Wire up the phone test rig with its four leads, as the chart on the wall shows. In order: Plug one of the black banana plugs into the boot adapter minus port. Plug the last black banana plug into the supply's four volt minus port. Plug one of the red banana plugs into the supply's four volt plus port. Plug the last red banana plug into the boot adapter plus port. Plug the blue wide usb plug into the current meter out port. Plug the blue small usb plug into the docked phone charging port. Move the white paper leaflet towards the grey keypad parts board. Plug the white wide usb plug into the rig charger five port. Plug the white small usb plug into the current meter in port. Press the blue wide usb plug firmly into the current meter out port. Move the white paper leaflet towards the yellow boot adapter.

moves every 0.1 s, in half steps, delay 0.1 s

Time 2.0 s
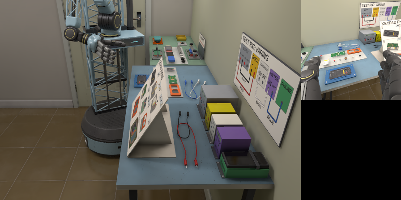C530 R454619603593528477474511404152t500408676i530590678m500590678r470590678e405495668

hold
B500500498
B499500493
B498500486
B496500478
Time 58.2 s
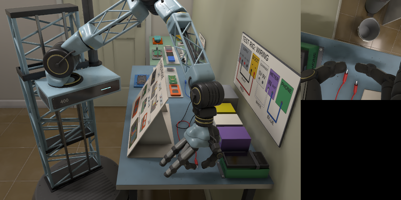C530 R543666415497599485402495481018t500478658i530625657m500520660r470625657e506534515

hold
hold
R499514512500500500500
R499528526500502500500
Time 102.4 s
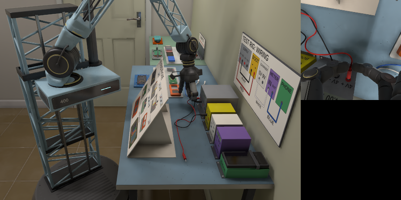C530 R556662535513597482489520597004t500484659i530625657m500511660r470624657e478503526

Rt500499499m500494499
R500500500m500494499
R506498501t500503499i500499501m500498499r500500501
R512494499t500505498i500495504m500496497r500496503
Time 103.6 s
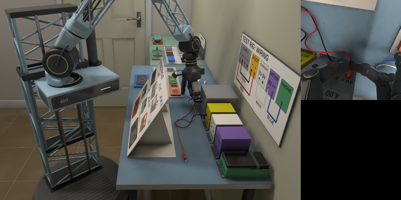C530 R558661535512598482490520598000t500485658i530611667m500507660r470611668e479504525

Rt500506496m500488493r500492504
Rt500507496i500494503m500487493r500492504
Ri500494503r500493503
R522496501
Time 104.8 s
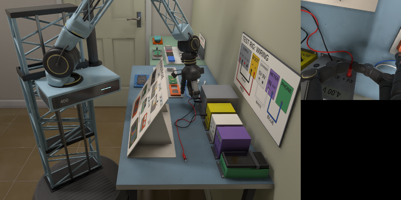C530 R557659535513597482489519598010t500482658i530616664m500515660r470618662e477502525

R481412478502520496500t500498500m500502500
R481412453506534497500
R483426425509544495500t500498500
R484452399509546495500
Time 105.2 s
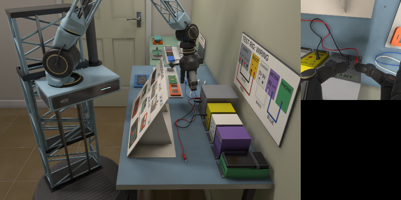C530 R554644531514597482502518598016t500480658i530624657m500519660r470625657e465494522

R486478385507546495500e469484474
R488494380507544495500
R491502378507544495500
R491500378507542495500
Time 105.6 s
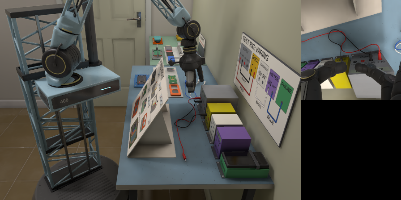C530 R551637509512598484534511594017t500479658i530624657m500519660r470625657e457490516

R491498378505544495500
R491498378505544495500
R491500378505544495500
R489500378507542495500
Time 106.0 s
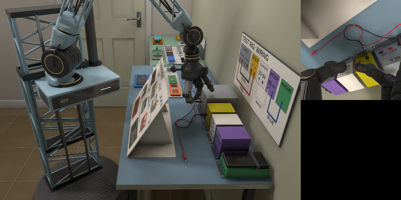C530 R549637488511598484557506582018t500479658i530624657m500519660r470625657e457491508

R490500380505542495500
R491500378505542495500
R490500380504544497500
R486504379504544497500
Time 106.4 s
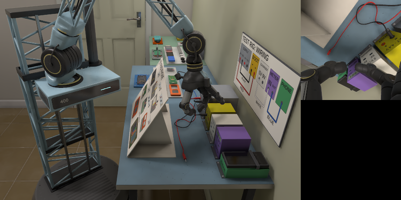C530 R547637460510598486581500558018t500479658i530624657m500519660r470625657e457492500

R480512383505544495500
R470524386505544495500
R460536394505546495500
R460542415502540496500e518522468
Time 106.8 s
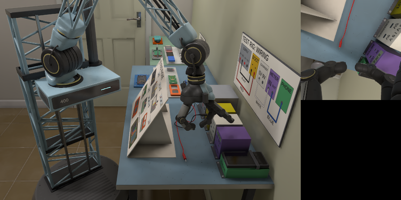C530 R543640436509599487595496530018t500479658i530624657m500519660r470625657e460496490

R465538439502530496500e515518478
R478524465500518498500e510510487
R488512484
hold
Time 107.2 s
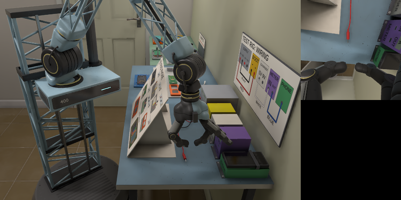C530 R536647423508599487599493508018t500479658i530624657m500519660r470625657e463500484

hold
hold
R492518499505504505500
R484540500511506509500
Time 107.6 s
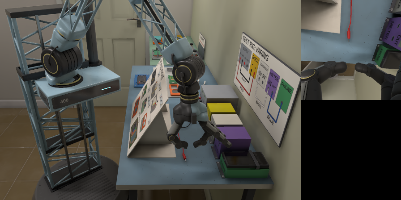C530 R535648422508599487600493507018t500479658i530624657m500519660r470625657e463500484

R479558506514508514500
R482560518515508512500
R490550535509506507500
R494542546
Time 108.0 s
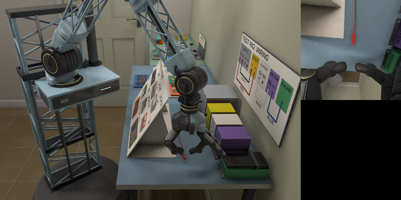C530 R532657424500600495600500502018t500479658i530624657m500520660r470625657e468505479

R500536552500500502500
R502534553
R503532541500500500500
R503530529502500496500
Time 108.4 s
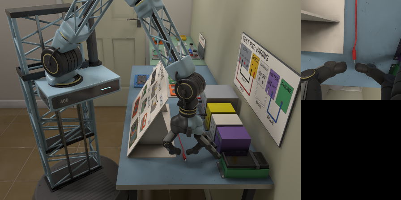C530 R531664432498600496600502500018t500479658i530624657m500520660r470625657e472507481

R504528515503500494500
R503526508503498494500t500502500m500498500
R503518504500498496500t500506500m500495500
R502510500m500495500
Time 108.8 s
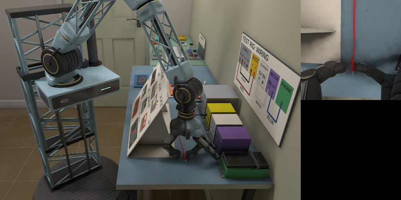C530 R532670438500600497600500501018t500479658i530624657m500519660r470624657e474509480

R502506500m500495500
R502506500t500503500m500495500
Rt500503501m500501500
Rt500498500m500499499
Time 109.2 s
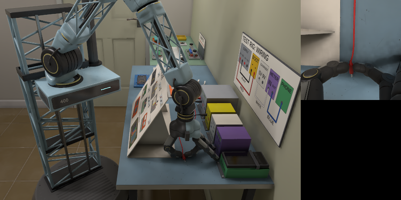C530 R532672438502600497600498501006t500484657i530624657m500514660r470623658e474510479

R502504500t500499499i500499500m500497498r500499500
Rt500500499i500495504m500494498r500496504
Ri500492506r500492506
Ri500492506r500492506
Rt500502500i500492506r500492506
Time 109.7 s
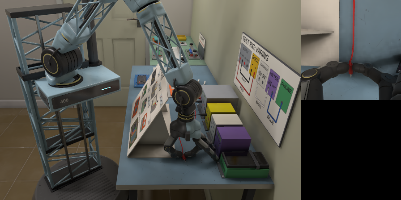C530 R533673438502600497600498501005t500484657i530622659m500512659r470620661e474510479

R500498500i500492506r500492506
R500488502t500503499r500493505
R500480504500498504500i500494504r500496503
R500476504500496504500t500503499i500497502m500496499r500499500
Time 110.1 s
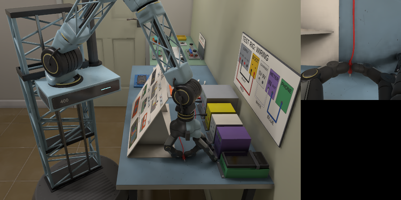C530 R533672438502600497600498501004t500484657i530615665m500511659r470612667e473509479

R501474510502490502500t500504498i500498502m500495498
R502470518502480502500i500498502r500499500
R502464532502464502500t500505498i500496503m500493497r500498501
R504458549502448500500i500496503m500492496r500497502
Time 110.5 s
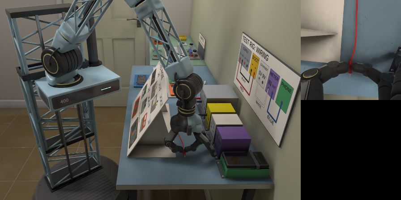C530 R533667440501600498600499509003t500485657i530612667m500511660r470610668e471507481

R507456559504438498500t500506497i500496502r500496503
R508458563504432498500t500507496i500496502m500490495r500495503
R514468568504430497500e473482505
R520480571506432497500t500508496i500495503m500489494r500495503
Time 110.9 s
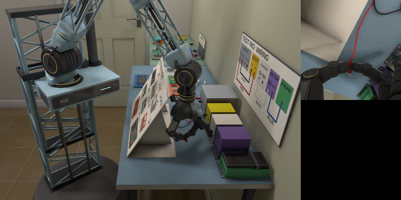C530 R534658451502600500588498548003t500485658i530606670m500511660r470606670e464501483

R523488573507432495500i500495503m500488493r500495503
R527492574505432495500t500509495i500494503m500487493r500495503
R527494574505432493500i500495503r500495503
R527494576505432493500i500495502r500495502
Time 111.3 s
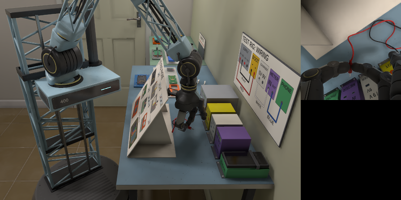C530 R539655466504600505555494583003t500485658i530601673m500511660r470601674e461500482

R528498568505438491500
R531506558503446490500
R537518545503454492500i500498501r500499501
R543530531503460492500
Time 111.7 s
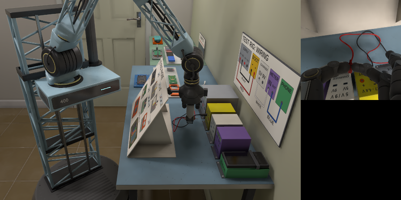C530 R545655480507599509514490598003t500485658i530596676m500511660r470596676e461501480

R542532521503470492500
R537526514503480494500
R527514509502488496500
R514506504
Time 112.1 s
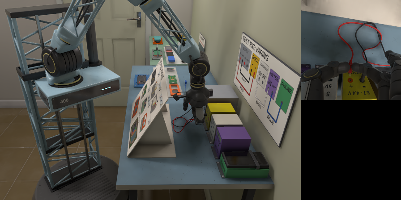C530 R553660485508599512491488599003t500485658i530595676m500511660r470595676e468507475

hold
hold
R500498500
hold
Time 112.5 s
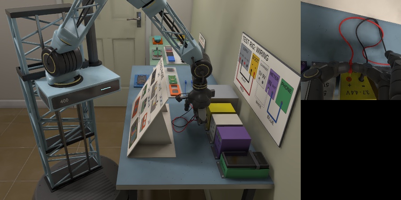C530 R555661486509599513489488599003t500485658i530595676m500511660r470595676e469509474

hold
R506498499
R512498497
R512500499
R508502501
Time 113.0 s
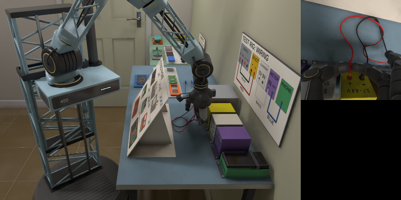C530 R556661485509599513489488599003t500485658i530595676m500511660r470595676e469509473

R506502501
R504502500
R504502500
R504502500
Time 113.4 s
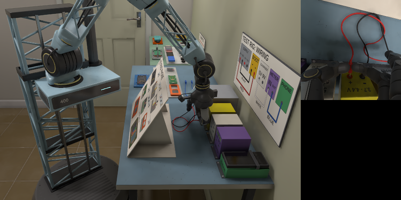C530 R558661486509599513489488599003t500485658i530595676m500511660r470595676e470510473

R506500499
R508500499
R508498499
R508498499
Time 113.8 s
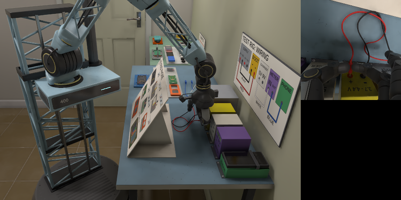C530 R559661485509599513489488599003t500485658i530595676m500511661r470595676e471510473

hold
R504500500
hold
hold
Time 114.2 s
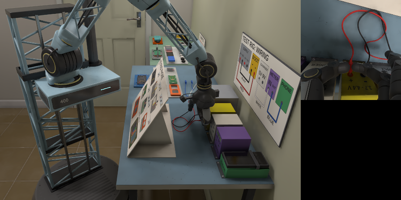C530 R559661485509599513488488599003t500486658i530595676m500512661r470595677e471511473

hold
hold
hold
hold
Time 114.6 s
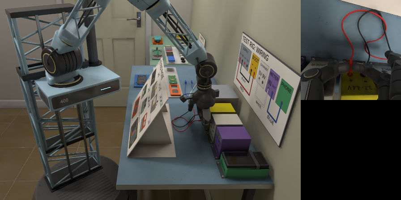C530 R560661485509599513488488599003t500485658i530595676m500512661r470595677e471511473

hold
hold
hold
hold
hold
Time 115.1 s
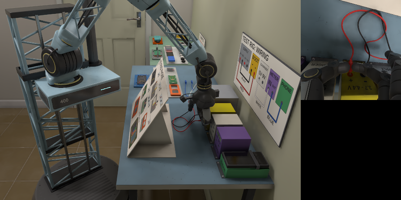C530 R560661485509599513488488599003t500485658i530595676m500512661r470595677e471511473

hold
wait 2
R502500500500500498500
R502500502
R502498502498498498500
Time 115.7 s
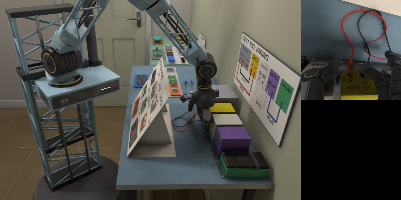C530 R560661485509599513488488598003t500485658i530595676m500512661r470595677e471511473

R502498504498498498500
R501498506500498498500
R501498506500498498500
R502498504500496498500
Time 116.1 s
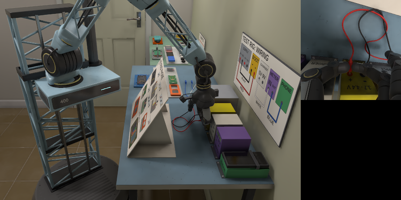C530 R560661486511599513486489598003t500485658i530594676m500511661r470595677e471510473

R503498504500496498500
R505498505500496498500
R505498505500496498500
R505498505500496498500
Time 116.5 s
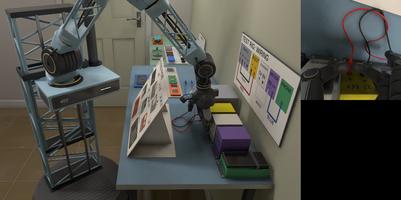C530 R560661486512598513484489598003t500485659i530594676m500511661r470595677e471510473

R505498505500496498500
hold
R503498506
hold
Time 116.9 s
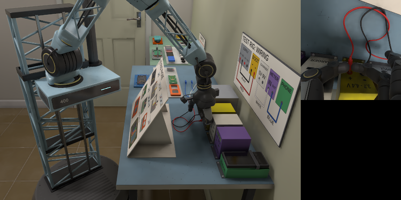C530 R561661486512598513482489598003t500485659i530594676m500510660r470595677e471511472

hold
Rt500510493m500489494
hold
R501498506500500498500
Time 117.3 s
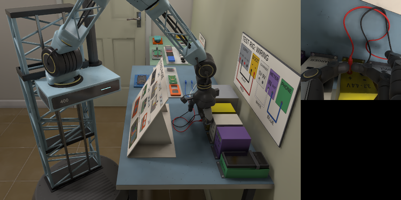C530 R561661486512598513482489598003t500485659i530594676m500510661r470595677e471511472

hold
R499498506500498498500
R499498506502498498500
hold
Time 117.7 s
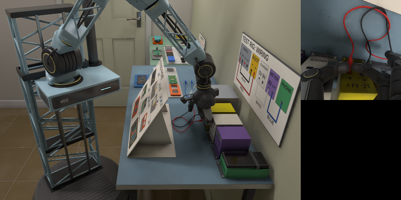C530 R561661486513598513481489598003t500484659i530594676m500510661r470595677e470511472

R500498504502500498500
R500498504502498498500
R500498504502498498500
R500498504502498496500
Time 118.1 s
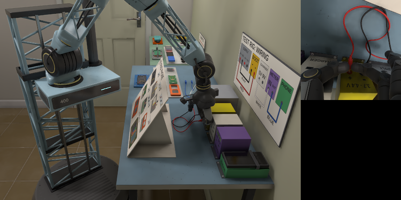C530 R561661486514598515481488597003t500484659i530594676m500510661r470595677e470511471

hold
R499496506503500494500
R501496506503500494500
R502496504501500494500
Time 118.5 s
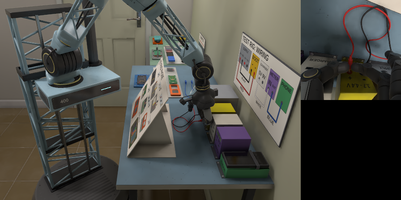C530 R561661486517597516480487597003t500484659i530594676m500510661r470595677e469511469

R501498506501498494500
R501498506501498492500
R502498504
R502498504501500494500
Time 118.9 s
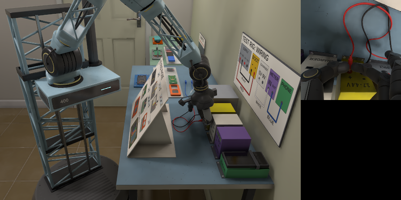C530 R561661486521596517480487597003t500484659i530594676m500510661r470595677e467510468

hold
R501496506
hold
hold
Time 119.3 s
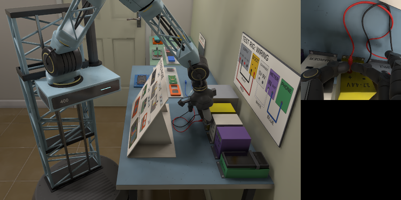C530 R561661486522596517480488597003t500484659i530594676m500510661r470595677e466510468

R498498504
R492500501
R488502499t500511492m500490495
R487504494500502500500
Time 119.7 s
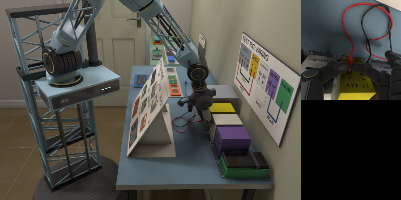C530 R561661486523596517479488597003t500485658i530594676m500511661r470595677e466510467

R485516488502504504500
R484526484501506508500
R482534480503506512500e519518494
R484536482503506512500m500488493
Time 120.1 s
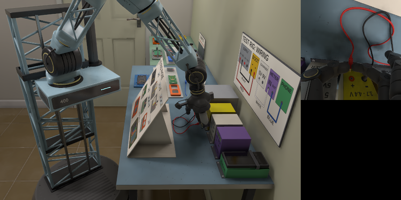C530 R557665483520597517483486598003t500485658i530594676m500511662r470595677e466511466

R490534487
R495528493502502504500t500507495m500490495
R498516498t500503498m500497498
Rt500499500m500501500
